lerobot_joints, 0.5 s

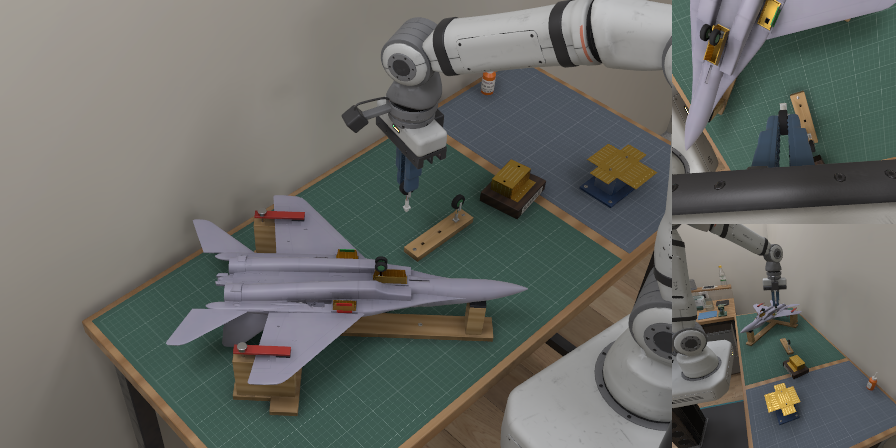R joints -25 4 112 -1 64 -60, 436 171 211, 0 -1 -100, 100 -9 0, 8. Torso joints 396. Camera -315 817 1131, 57 -40 -72, -57 -82 0
{"j1.pos": -24.8, "j2.pos": 4.1, "j3.pos": 112.0, "j4.pos": -0.7, "j5.pos": 64.4, "j6.pos": -59.6, "grip.pos": 7, "t1.pos": 396.5}

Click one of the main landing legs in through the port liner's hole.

{"j1.pos": -41.9, "j2.pos": 4.9, "j3.pos": 105.0, "j4.pos": -0.6, "j5.pos": 70.5, "j6.pos": -18.3, "grip.pos": 0, "t1.pos": 396.5}
